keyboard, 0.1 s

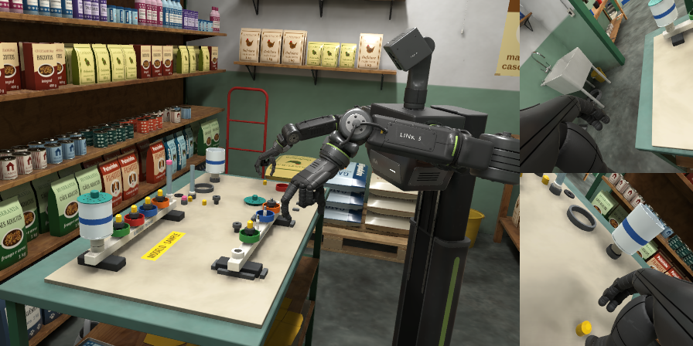R 51 533 1861, 0 100 0, -99 0 16, 36, tips 13 15 104, 20 63 105, 6 64 105, -8 34 55, -18 33 50. L 109 333 883, 0 100 0, 91 0 42, 69, tips 13 2 105, 20 -80 105, 5 -80 105, -8 -33 55, -18 -33 50. Base. Camera 598, 1 28 96, 100 -5 0

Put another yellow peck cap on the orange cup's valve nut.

R> f9 x8 thumb 0 3 0 index 0 -2 0 L> x1
